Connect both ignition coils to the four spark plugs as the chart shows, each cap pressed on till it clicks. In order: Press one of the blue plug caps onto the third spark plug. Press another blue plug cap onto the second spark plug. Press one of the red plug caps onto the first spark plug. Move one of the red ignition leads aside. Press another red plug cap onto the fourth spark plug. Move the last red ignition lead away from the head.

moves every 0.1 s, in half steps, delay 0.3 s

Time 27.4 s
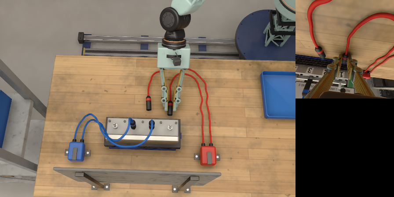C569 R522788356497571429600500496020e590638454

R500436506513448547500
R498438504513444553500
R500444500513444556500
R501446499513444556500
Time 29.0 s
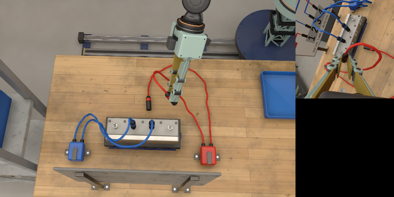C569 R522751352482578440472555579020e613611456

R499500466509456546500
R498502464508456544500
R499504463508458544500
R499510460507466534500
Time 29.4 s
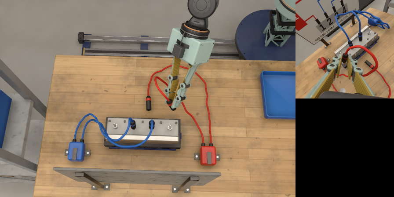C569 R522749346477575438431532565020e615611453

R499514457504478523500
R498514462502490511500
R499510472
R499504484
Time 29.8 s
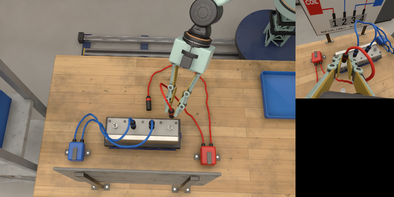C569 R521750338474572435409505542020e615613448

hold
R500500500497498500500
hold
hold
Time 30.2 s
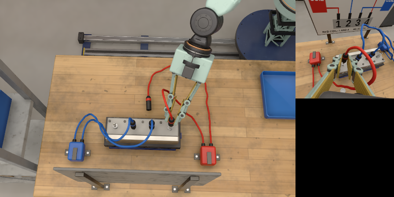C569 R521752332473571435408500538020e614617445

hold
hold
hold
hold
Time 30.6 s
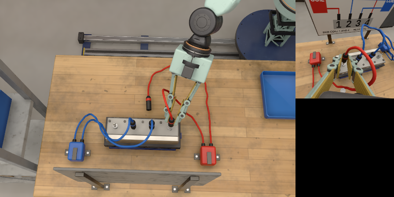C569 R521752332474570434407500537020e614617445

hold
R500506500
R499512501
R497520500
R500522500
R500526500
R500528500501500501500
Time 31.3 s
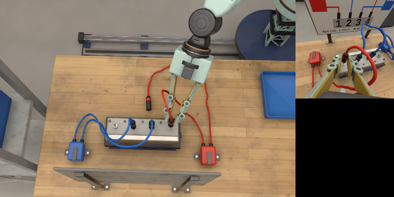C569 R521754332474571434407501538020e613618445

R500530500
R500528500
R501532501
R500530500
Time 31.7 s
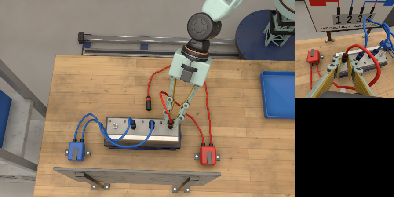C569 R521759332474570434407500537020e611620443

R500532500
R500528500
hold
hold
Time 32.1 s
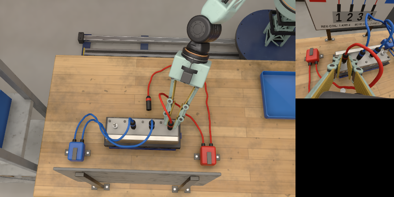C569 R521763332473570433407500537020e610623442

R500514503
R500504503
hold
hold
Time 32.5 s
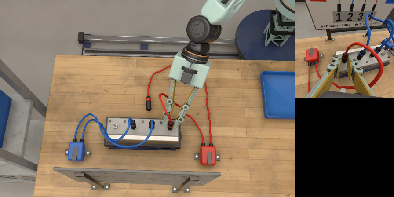C569 R521763332473569433407500537020e610623442

R500500500500500500500
hold
hold
hold
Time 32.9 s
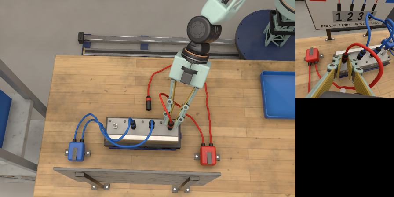C569 R521763332473570434407500537020e610623442

hold
R500500500500500500500
hold
hold
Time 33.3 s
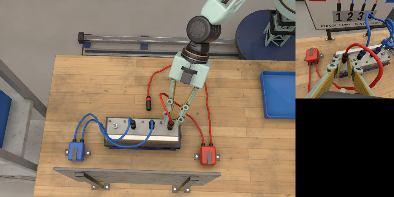C569 R521763332474571434407500537020e610623442

hold
hold
hold
R500500500501500499520
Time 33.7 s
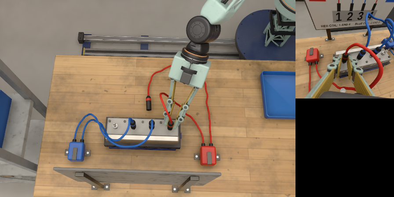C569 R521763332474570434407501537020e610623442

hold
hold
hold
hold
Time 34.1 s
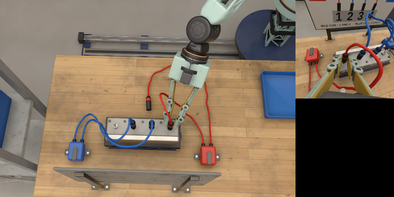C569 R521763332474571434407500537021e610623442

hold
R503494506
R510476526501500499500
R515458543500504494500
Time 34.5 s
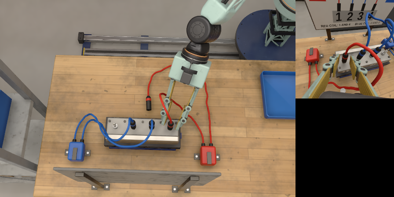C569 R521763332473570434407500537040e610623442

R515454546498518483500
R511468539496530469500
R504480531495536461500
R497486530495536461500
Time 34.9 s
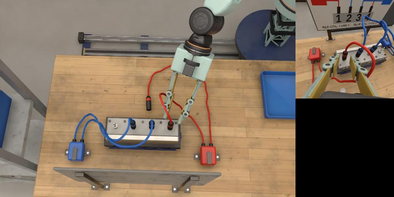C569 R523757338473570434408502540040e612618445

R494492527495536461500
R493494525494536460500
R487494528494538460500
R484496530494540460500
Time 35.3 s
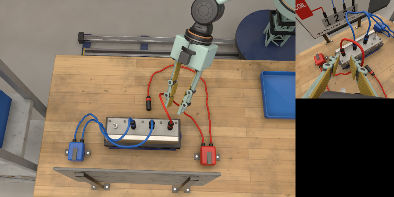C569 R524753344475574437425526561040e615612450

R481500533492542456500
R478500536491546451500
R472504538491548449500
R470508541490552447500
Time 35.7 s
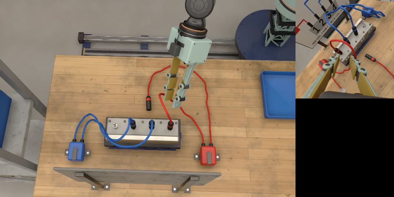C569 R521752350480577440455547576040e613612453

R465512542490556444500
R462516545489558443500
R460518542489558443500
R457522542489558443500
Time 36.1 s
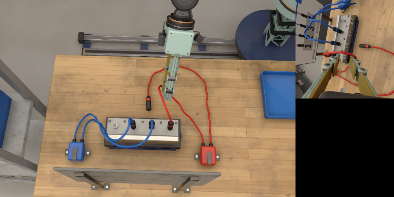C569 R516753358487579440505560579040e607614458

R457522542488560441500
R455526543488562441500
R451528544489564443500
R451532541490566441500
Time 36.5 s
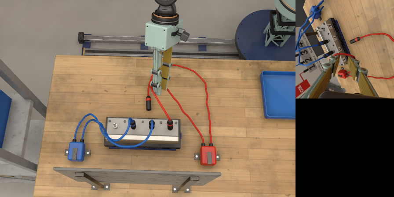C569 R511757363495579439553554566039e598621462

R457534536489566443500
R468536524491558451500
R484528509492544464500
R496522490497526481500
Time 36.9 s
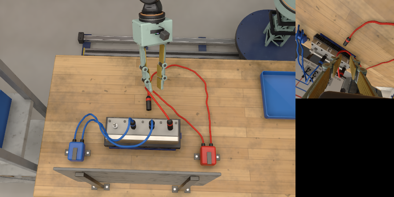C569 R504763368503574433594521528038e589631465

R498522489499512493500
hold
hold
R500500500
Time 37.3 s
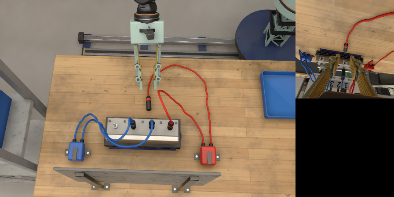C569 R499769371501571429600500501040e583636468

hold
hold
R501504499
R500520492500498500500
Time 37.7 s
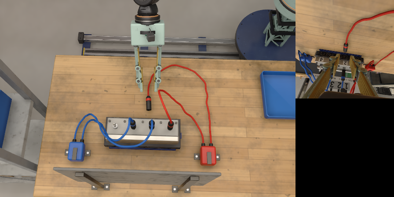C569 R500770370501571429600500501040e583637467

R498542483
R496558474500496500500
R497560470
R500554473
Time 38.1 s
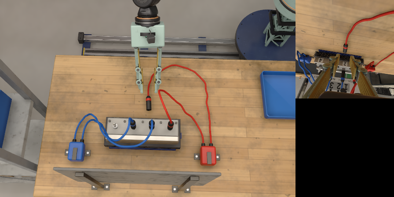C569 R500773369502571429600500502040e583638466

R501542480
R501528489
R499518493
R500510494
